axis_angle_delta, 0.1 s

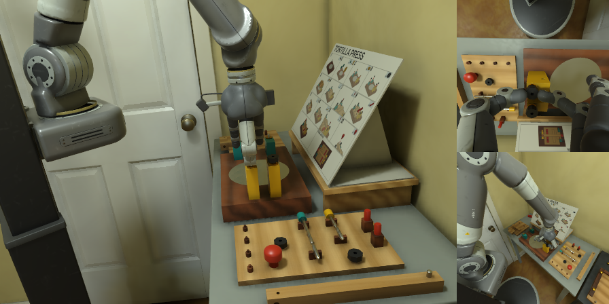R 346 -325 148, 0 0 -100, 59 81 0, 18, tips 0 -23 157, 30 107 169, 0 19 159, -30 110 169. Base. Camera -100 -926 461, 51 78 -36, 81 -58 -11

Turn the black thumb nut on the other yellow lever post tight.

position: 0.1 -0.2 0.0; rotation: 0.00 0.00 -1.00 27.3; gripper: 0.3; thumb: 0.0 0.1 0.0; index: 0.0 -0.4 0.2; middle: 0.0 -0.3 -0.1; ring: 0.0 0.0 0.0
base: 0.0 0.0 0.0
